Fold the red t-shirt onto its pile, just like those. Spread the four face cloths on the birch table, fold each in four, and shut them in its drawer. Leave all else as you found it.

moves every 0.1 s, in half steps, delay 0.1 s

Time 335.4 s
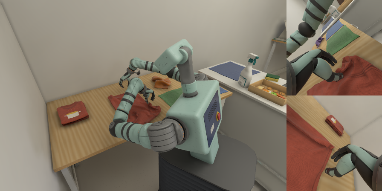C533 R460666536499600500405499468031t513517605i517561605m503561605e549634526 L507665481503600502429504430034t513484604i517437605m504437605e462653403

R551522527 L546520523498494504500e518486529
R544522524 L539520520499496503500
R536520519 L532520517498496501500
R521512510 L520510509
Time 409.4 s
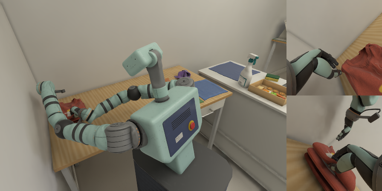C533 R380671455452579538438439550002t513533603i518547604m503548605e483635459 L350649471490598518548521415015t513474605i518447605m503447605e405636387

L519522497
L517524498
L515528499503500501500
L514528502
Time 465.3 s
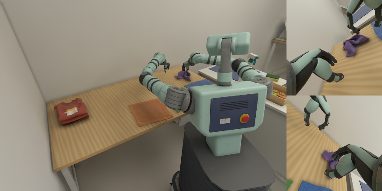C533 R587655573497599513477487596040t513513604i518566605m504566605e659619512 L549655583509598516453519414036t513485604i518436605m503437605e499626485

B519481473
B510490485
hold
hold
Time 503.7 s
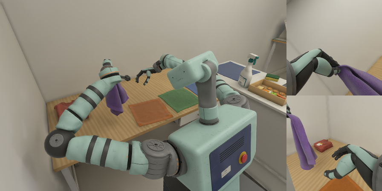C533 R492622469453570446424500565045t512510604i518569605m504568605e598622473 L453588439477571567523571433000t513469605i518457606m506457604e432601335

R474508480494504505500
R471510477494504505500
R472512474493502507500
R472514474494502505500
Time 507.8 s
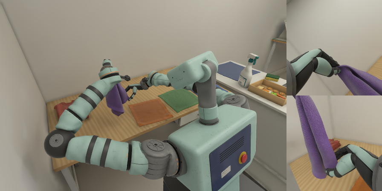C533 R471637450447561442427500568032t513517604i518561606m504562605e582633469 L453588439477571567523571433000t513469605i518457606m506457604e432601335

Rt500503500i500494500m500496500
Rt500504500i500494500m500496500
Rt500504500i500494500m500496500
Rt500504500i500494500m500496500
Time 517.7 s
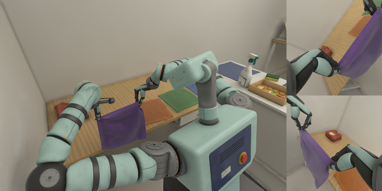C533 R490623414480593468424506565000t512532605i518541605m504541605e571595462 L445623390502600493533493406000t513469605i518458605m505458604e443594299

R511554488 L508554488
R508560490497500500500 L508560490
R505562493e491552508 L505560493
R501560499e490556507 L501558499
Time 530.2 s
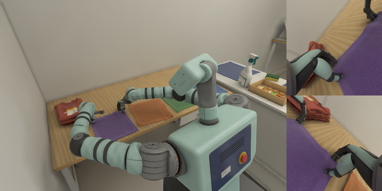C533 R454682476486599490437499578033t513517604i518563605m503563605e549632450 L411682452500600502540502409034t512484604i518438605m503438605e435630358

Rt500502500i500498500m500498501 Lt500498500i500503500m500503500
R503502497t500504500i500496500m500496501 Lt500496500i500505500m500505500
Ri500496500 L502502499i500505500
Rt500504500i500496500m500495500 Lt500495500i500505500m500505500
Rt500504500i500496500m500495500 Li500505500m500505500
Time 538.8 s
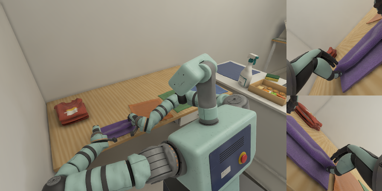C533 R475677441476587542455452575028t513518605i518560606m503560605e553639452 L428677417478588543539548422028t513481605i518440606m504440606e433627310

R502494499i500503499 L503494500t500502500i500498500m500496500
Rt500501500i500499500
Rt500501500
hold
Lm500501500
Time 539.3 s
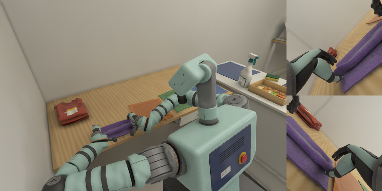C533 R474677441476587542455451575038t513514605i517564605m504565605e553638452 L428677417478588543539548422038t513486604i518435605m504435605e433627310

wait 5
R503498500
hold
hold
hold
R505488493496500498500 L506490495496500498500
R507480489492500496500 L509482492492500496500
R508476488488502494500 L511476494489500496500
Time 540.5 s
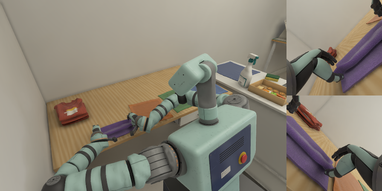C533 R475676440476588541455453576038t513514605i517564605m504565605e553638452 L428676417479588542540547421038t513486604i518435605m504436605e433626310

R510474490487502493500 L512474496487500493500
R506472495487500493500 L510472500485502491500
R504470499485498491500 L507470502484502493500
R504468502485496491500e505474509 L507468505485502494500
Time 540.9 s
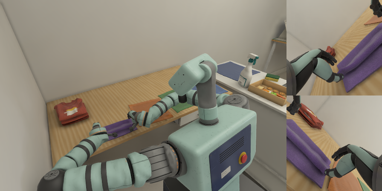C533 R476671438481593532454463580038t513514605i517564605m504565605e554636453 L430671416484593533541537417038t513486604i518435605m504436605e433619311

R505468506485496491500e507474512 L506468508487502493500
R506470511487496493500 L503468510487502493500
R505472516489494493500 L503472513487502493500
R504474517489494493500 L503474513488504494500
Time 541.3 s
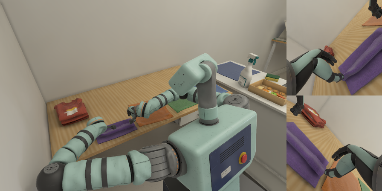C533 R477665439487597521449475582038t513514605i517564605m504565605e555631455 L431665417489597523542525413038t513486604i518435605m504436605e432615314

R504480515491494495500 L502478512489504496500
R503488507
R503494500 L503494500
R502496499500500500500
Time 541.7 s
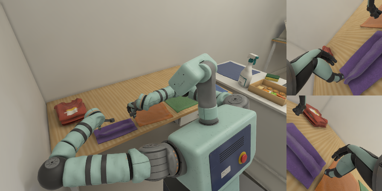C533 R477662442490598514445482581038t513514605i517564605m504565605e558629457 L431662419493599516540517410038t513486604i518435605m504436605e431614318

hold
R502496499499500498500t500497500i500503501m500503500 L503496500499500498500t500503500i500497500m500497500
R497498500492496493500t500492500i500509501m500508500 L501498502492502496500t500508500i500492500m500491500
R490500500484492490500t500489500i500511500m500511500 L501500502482506494500t500511500i500489500m500489500
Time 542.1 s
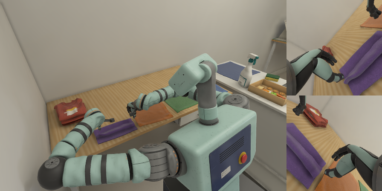C533 R477662442490599514444483581039t513514605i518565605m504565605e557629457 L431662419494599515540517410039t513486604i518435605m504435605e431614318

R486504499479492486500 L503504503477508490500
R483508498476490483500 L504508505474510490500
R483514498479490484500 L505514503475510492500
R486520496483492485500 L506520501478508492500
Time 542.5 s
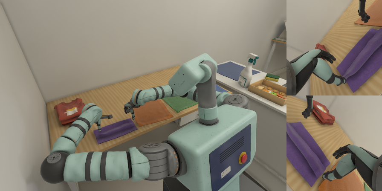C533 R473663442501600499438502579059t513504605i518575605m503575605e555629456 L431663419500600499536499407059t513496605i518425605m504425605e430615324

R492526496486494489500 L504524499482506494500
R495530497489496493500 L503528497486506496500
R499532498495498497500 L505532496
R502534499499498498500 L505534496497500500500
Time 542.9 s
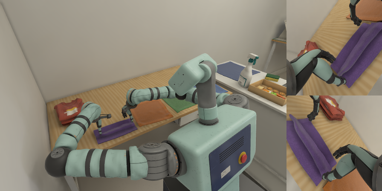C533 R471670441511599487435517575060t513503605i518576605m503576605e552632453 L432670419505599485530484406060t513497605i518424605m504424605e430618330

R503536497 L505536496
R506534498 L505534496
R505520496 L503518497
L503504497
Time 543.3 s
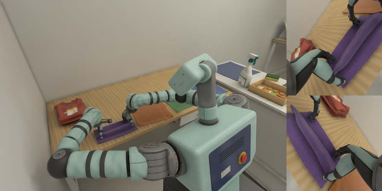C533 R471678441512598487435518574060t513503605i518576605m503576605e553637452 L432678418506598483530482406060t513497605i518424605m504424605e430621330

hold
hold
R505496496 L505496496
R508496491 L507496492
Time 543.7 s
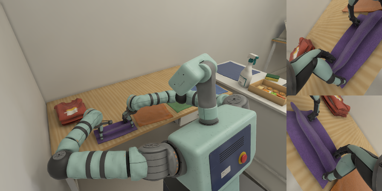C533 R471679440512598487435517574060t513503605i518576605m503576605e553637452 L432679418505598483530483406060t513497605i518424605m504424605e430622330

R510496487 L508496488
R511496486 L511496486
R513496484 L513496484
R513496481 L510496484
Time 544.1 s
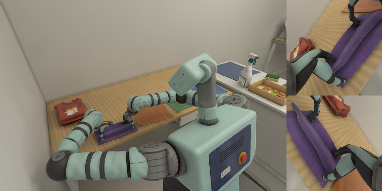C533 R472679438512598487435517574060t513503605i518576605m503576605e553638452 L434679416505598484530483406060t513497605i518424605m504424605e430621328

R513496481 L512496483
R513496481 L512496483
R513494481 L512494483
R512494480 L513494481
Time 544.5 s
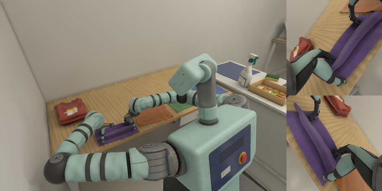C533 R475679434511599487435517574060t513503605i518576605m503576605e554638452 L436679412505598484530483406060t513497605i518424605m504424605e430620325

R512496480 L513494481
R512496483 L512494483
R512494483 L510496484
R510494484 L509496485
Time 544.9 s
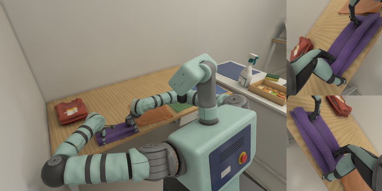C533 R477679430512599487435517574060t513503605i518576605m503576605e554637453 L438678408505598484530483406060t513497605i518424605m504424605e431618321

R510494487 L508494488501500502500
R510496490 L508494491
hold
R503496497
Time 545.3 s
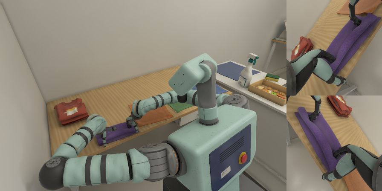C533 R478678427512598487435517574060t513503605i518576605m503576605e554637453 L439678406505599484530483406060t513497605i518424605m504424605e431616319

hold
hold
R505492496 L505492496
R507488492 L507486492497502500500
R508486491 L507484492
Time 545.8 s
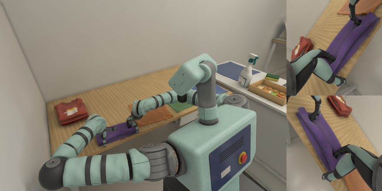C533 R479677426512598487435517574060t513503605i518576605m503576605e554636453 L440677405505599484530483406060t513497605i518424605m504424605e431616319

R508488491 L507488492500500500500
R508490491 L507490492
R507490489 L507490492
R508492488 L508492491
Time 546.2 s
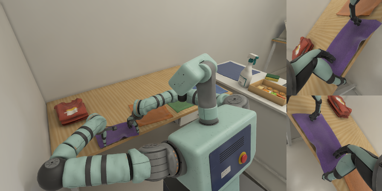C533 R480676424512598487435517574060t513503605i518576605m503576605e554635453 L441676404505598483529482406060t513497605i518424605m504424605e432614317

R510494487 L508494488
R508496488 L508494488
R508496488 L507496489
R508498488 L510498490
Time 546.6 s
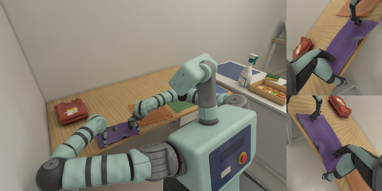C533 R481675422512598487435517574060t513503605i518576605m503576605e553634453 L442675401505598483529483406060t513497605i518424605m504424605e432613315

R510498490 L510500490
R510500490 L508502488
R508502488 L507502489
L505498493
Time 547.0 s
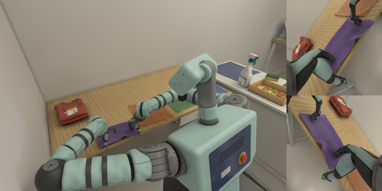C533 R483676420512598487435517574060t513503605i518576605m503576605e553634453 L443676399505598483529482406060t513497605i518424605m504424605e433612313

hold
hold
R503502500 L501502502
R501506502 L501506502
R500508500 L501508504
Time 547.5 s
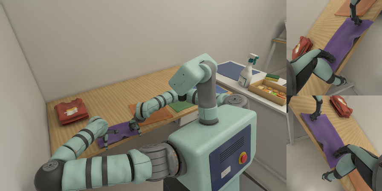C533 R483676419512598487435517574060t513503605i518576605m503576605e553634453 L443676399505598483529482406060t513497605i518424605m504424605e433612313

R500508500 L501510504
R500508503 L500510503
R500506503 L500506503
R500502503 L501502504
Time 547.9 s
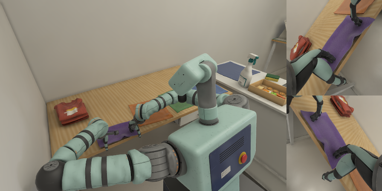C533 R482679420512598487435518574060t513503605i518576605m503576605e553636452 L443679400505598483529482406060t513497605i518424605m504424605e432614314

R501500507498498501500 L499498506
R500498510 L498496507
R500498510 L498498507
R499498508 L498498507
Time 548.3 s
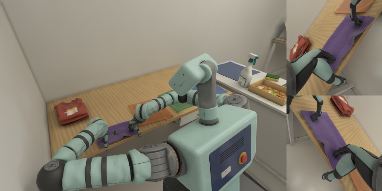C533 R482680421511598486434518573060t513503605i518576605m504576605e554637453 L442680401505598483529482406060t513497605i518425605m504425605e432615315

R499498508 L499498506
R499498508 L499498506
R500496510 L498496507e498500510
R500496510 L498496507
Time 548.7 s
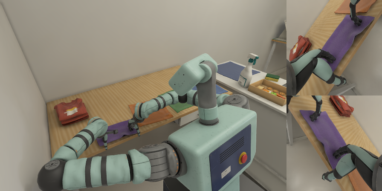C533 R481680423511598487434518573060t513503605i518576605m504575605e554637453 L441680402505598483529482406060t513497605i518425605m504425605e432616317

R499498508 L498498507
R499498506 Lm499499500
hold
Ri501500501
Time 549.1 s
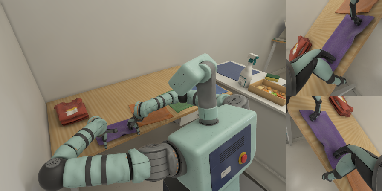C533 R480680425511598486434518573060t513503605i518576605m504575605e555637453 L441680404505598483529482406060t513497605i518425605m504425605e431616318

hold
R503494500t500502500i500496500m500497500 L503494500t500497500i500503500m500503500
R504476502505502503500t500508500i500491500m500492500 L503482500503498500500t500491500i500508500m500508500
R507460505508502507500t500511500m500488500 L504470502507496502500t500497500i500502500m500501500
R510454510508500507500t500511500i500491500m500490500 L505464503510496502500t500485499i500509500m500505500
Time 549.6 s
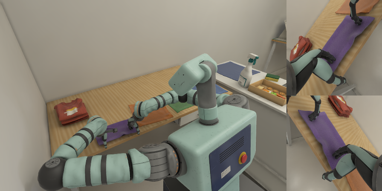C533 R480678425510599488434516574055t513505605i518572606m504573605e555636454 L441678404505599484530483406055t513495605i518427605m503427605e432615317

R511456517508500507500t500503500i500495500m500495500 L508462507510494502500t500498500i500503500m500504500
R515464524507502505500t500503500i500496500m500498500 L510470510507494502500t500496500i500505500
R519470533507502505500t500499500 L514478514505496503500t500499500i500502500m500505500
R527474545507502505500t500508499i500494499m500497499e534500524 L519480521505494506500t501487498i500509499m500503499
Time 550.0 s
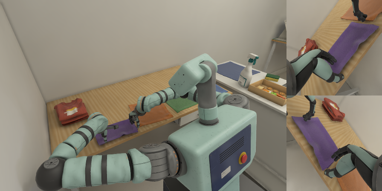C533 R482669429505600494434508575038t513513605i518564606m504564605e557630457 L442672405504600491534490406042t513487604i518433605m503432605e432612316

R534476555507502505500t500501500i500499500m500499500 L526482525503494507500t500499500i500501500m500502500
R540476565507502505500t500502500 L535484534502496509500
R544478573505502503500 L540484537500494510500
R547480580505502503500 L544484542500494513500
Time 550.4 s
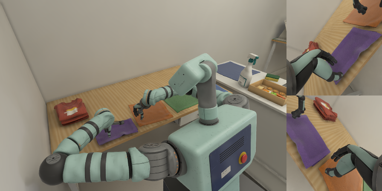C533 R489664442501600499435502576033t513516605i518561606m504562605e567630463 L447668411499600493538494408035t513483604i518437605m503435605e431615323

R548484582505502503500 L549486545500496516500
R548486582504502505500 L552488548498496517500
R548490582503502503500 L551490547495494517500
R546494576 L549492545497494515500
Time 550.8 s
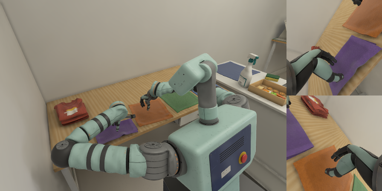C533 R499661460498600502436497577033t513516605i518562606m504562605e583630470 L456666422488599492542498409038t513486604i518435605m503435605e430618341

R542496571503500500500 L548494543498496517500
R538496567 L543496540498496517500
R536496564 L538498534497496515500
R535498559501500502500 L532506530497496515500
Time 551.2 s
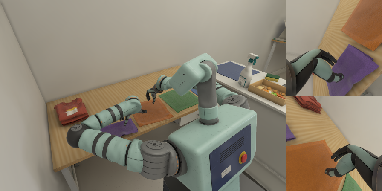C533 R508660477498600503436496577033t513516605i518562606m504562605e597631472 L466665432476597489546501411038t513486604i518435605m503435605e435619361

R532498556 L531512529499496514500
R530496553503502500500 L529518526499496514500
R528496547 L525520524499498514500
R523496541501500502500 L521518519497498513500
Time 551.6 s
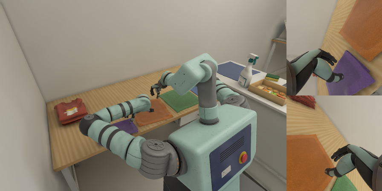C533 R515661490497600504437495577033t513516605i518562606m504562605e605631472 L472668439466593486548505413038t513486604i518435605m503435605e443619375

R519498533 L517514515498498510500
R512498518 L511508507499498506500
hold
hold
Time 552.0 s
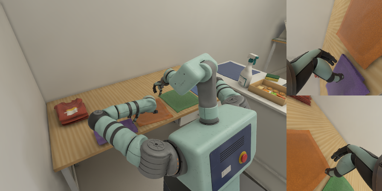C533 R519661498496600504437494577033t513516605i518562606m504562605e609632472 L476672442459590484550507413038t513486604i518435605m503435605e448620382

hold
R500496497
hold
R497496497 L497498497
hold
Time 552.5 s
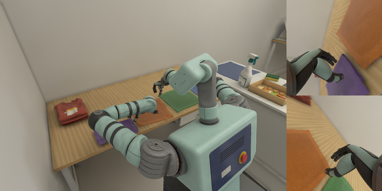C533 R519661498496600504437494577033t513516605i518562606m504562605e609632472 L476672442459590484550507413038t513486604i518435605m503435605e448620382

hold
hold
L500502497t500502500i500498500m500498500
L500510497
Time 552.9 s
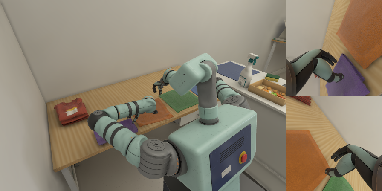C533 R519661498496600504437494577033t513516605i518562606m504562605e609632472 L475672442459590484550507413038t513486604i518435605m503435605e448621381

L502514499500502500500
L500516500
L499516498
L499516498498500501500
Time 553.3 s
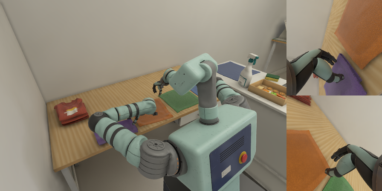C533 R519661498496600504437494577033t513516605i518562606m504562605e609632472 L475676442459590484549507413041t513487604i518433605m503433605e448623381

L500514500
L502510499
L500504497
L500500497
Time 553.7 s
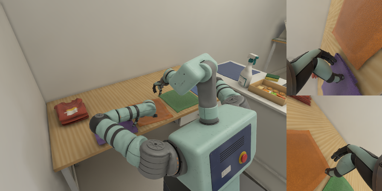C533 R519661498496600504437494577033t513516605i518562606m504562605e609632472 L475679443459589483549506413042t513487604i518433605m503433605e448626382

hold
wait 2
L500500497
L497502497
L497502497
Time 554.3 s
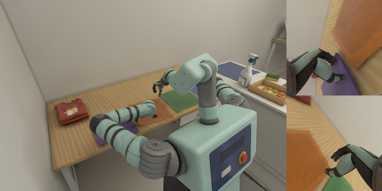C533 R519661498496600504437494577033t513516605i518562606m504562605e609632472 L475680443459589483549506413042t513487604i518433605m503433605e448626382

L497502497
hold
L499500496
L499502496t500501500
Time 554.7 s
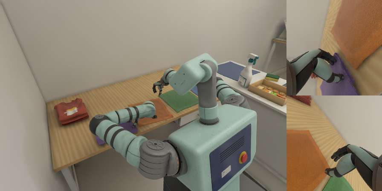C533 R519661498496600504437494577033t513516605i518562606m504562605e609632472 L474681443459589483549506413042t513487604i518433605m503433605e448627381

hold
hold
Lt500497500i500503500m500503500
Lt500495500i500505500m500505500
R500496497 L497500497
